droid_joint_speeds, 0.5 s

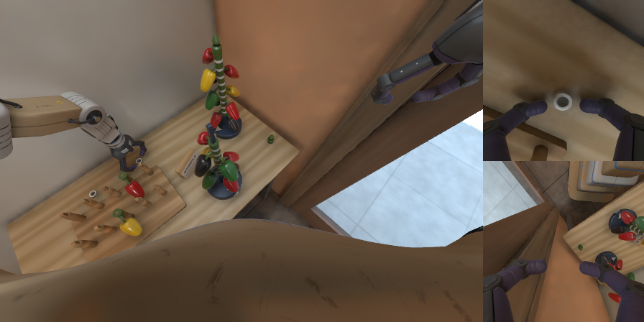R joints 159 44 -117 133 -74 41 84, 287 -280 1218, 15 1 -99, -4 100 0, 39, tips 0 -28 130, 0 27 131. L joints 75 33 -124 55 -47 12 -79, 430 402 787, 0 0 -100, 94 -33 0, 39, tips 0 28 130, 0 -28 130. Torso joints 587. Base. Camera 80 -3 1436, 45 -3 -89, -6 -100 0

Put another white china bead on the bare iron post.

[0.00, 0.00, 0.00, 0.00, 0.00, 0.00, 0.00, 0.69, 0.000, 0.000, 0.000, 0.000, 0.000, 0.000, -0.03, -0.02, -0.01, -0.06, 0.02, 0.02, -0.01, 0.76, 0.000, -0.010, 0.000, 0.000, 0.010, 0.000, 0.000, 0.000, 0.000, 0.000]
